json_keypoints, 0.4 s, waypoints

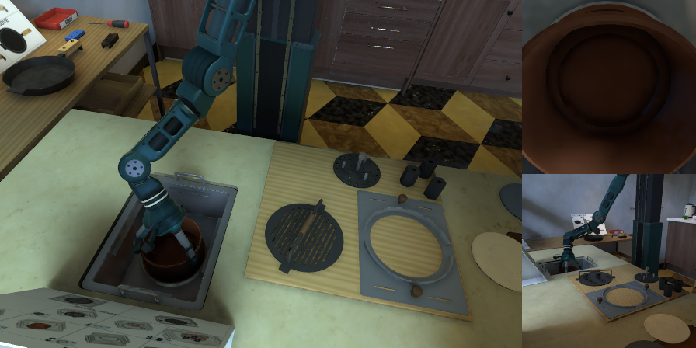R 450 -94 708, 0 0 -100, -37 -93 0, 148, tips 0 -85 151, 74 43 151, -73 42 151. Base. Camera 813 238 1465, -65 -18 -73, -32 95 5
{"arm": {"points": [450.0, -93.4, 827.8, 480.8, -15.7, 707.6, 419.3, -171.8, 708.0], "thumb": [0.0, -85.4, 150.6], "index": [73.8, 42.6, 150.7], "middle": [-73.1, 42.2, 151.3]}, "base": [0.0, 0.0, 0.000]}

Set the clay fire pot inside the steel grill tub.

{"arm": {"points": [448.4, -94.1, 828.4, 479.4, -15.9, 708.6, 417.9, -172.0, 708.3], "thumb": [0.0, -87.1, 150.8], "index": [74.5, 42.7, 151.1], "middle": [-74.9, 42.6, 151.6]}}
